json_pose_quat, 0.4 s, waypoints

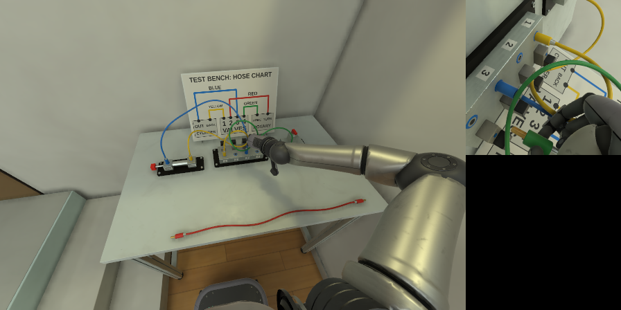R 608 -192 110, 74 -40 -54, 47 88 0, 2, tips 15 28 90, 15 47 92, 5 37 53, -8 36 47. Base. Camera 129 -14 581, 66 -10 -74, -15 -99 0
{"arm": {"position": [0.608, -0.192, 0.110], "rotation": [0.466, 0.214, 0.851, -0.116], "gripper": 0.002, "thumb": [0.015, 0.028, 0.090], "index": [0.015, 0.047, 0.092], "middle": [0.005, 0.037, 0.053], "ring": [-0.008, 0.036, 0.047]}, "base": [0.000, 0.000, 0.000]}

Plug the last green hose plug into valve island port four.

{"arm": {"position": [0.620, -0.202, 0.083], "rotation": [0.476, 0.210, 0.845, -0.120], "gripper": 0.000, "thumb": [0.018, 0.050, 0.075], "index": [0.021, 0.026, 0.075], "ring": [-0.008, 0.035, 0.048]}}
